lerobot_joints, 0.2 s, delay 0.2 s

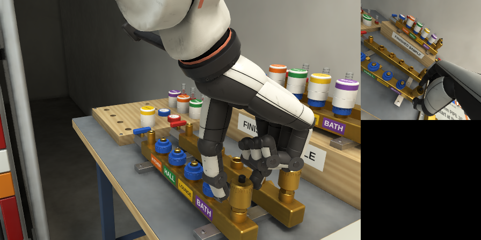R joints 57 13 96 19 58 -79, 473 -438 968, -1 1 -100, 98 -19 -1, 23, tips 22 36 176, 22 99 177, 9 62 103, -14 57 92, -30 56 83. Torso joints 402. Base. Camera 153 -672 1202, 62 70 -34, 75 -66 2
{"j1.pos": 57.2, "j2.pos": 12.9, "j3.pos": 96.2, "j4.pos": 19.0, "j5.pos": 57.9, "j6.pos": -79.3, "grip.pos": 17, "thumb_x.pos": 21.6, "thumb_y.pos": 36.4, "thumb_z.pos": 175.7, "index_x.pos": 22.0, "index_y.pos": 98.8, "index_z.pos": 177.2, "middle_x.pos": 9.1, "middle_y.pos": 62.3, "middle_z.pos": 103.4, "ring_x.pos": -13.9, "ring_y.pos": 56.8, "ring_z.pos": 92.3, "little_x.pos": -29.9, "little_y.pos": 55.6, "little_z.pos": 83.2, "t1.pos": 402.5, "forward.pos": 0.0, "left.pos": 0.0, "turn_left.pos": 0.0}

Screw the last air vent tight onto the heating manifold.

{"j1.pos": 56.6, "j2.pos": 12.9, "j3.pos": 96.3, "j4.pos": 19.1, "j5.pos": 56.4, "j6.pos": -77.3, "grip.pos": 7, "thumb_x.pos": 22.3, "thumb_y.pos": 48.3, "thumb_z.pos": 173.4, "index_x.pos": 22.7, "index_y.pos": 86.4, "index_z.pos": 175.2, "middle_x.pos": 9.2, "middle_y.pos": 62.0, "middle_z.pos": 102.7, "ring_x.pos": -13.8, "ring_y.pos": 57.7, "ring_z.pos": 91.2, "little_x.pos": -29.9, "little_y.pos": 56.0, "little_z.pos": 82.8, "t1.pos": 402.5, "forward.pos": 0.0, "left.pos": 0.0, "turn_left.pos": 0.0}
